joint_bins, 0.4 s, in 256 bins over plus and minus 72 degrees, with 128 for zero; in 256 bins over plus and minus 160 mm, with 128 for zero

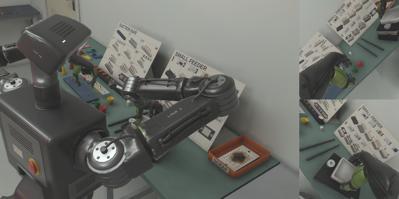R joints 114 23 -105 127 66 -78 102, 395 -12 921, 2 1 -100, 99 13 2, 71, tips 15 1 125, 21 87 126, 4 88 125, -13 87 122, -28 85 109. L joints 102 91 -83 126 94 -69 11, 380 331 965, 0 0 -100, -90 43 0, 40, tips 15 -19 124, 24 -74 125, 7 -74 125, -10 -40 66, -21 -39 60. Torso joints 319. Base. Camera -315 -624 1563, 66 56 -50, 67 -74 5

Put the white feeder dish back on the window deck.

127 128 127 128 126 128 129 150 128 128 128 128 128 128 128 128 128 128 128 128 128 128 128 128 128 128 128 128 128 128 107 128 128 128 128 128 128 128 128 128 128 128 128 128 128 128 128 128 128 128
